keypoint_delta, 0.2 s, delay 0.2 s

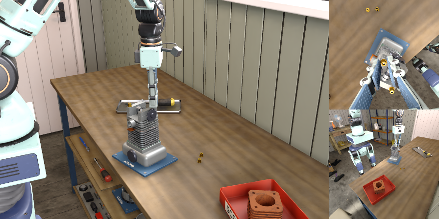R -48 456 1092, 0 100 0, -7 0 -100, 17. Base. Camera 680, -1 41 91, 100 3 0

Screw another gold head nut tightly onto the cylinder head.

R501500501468499488528500512
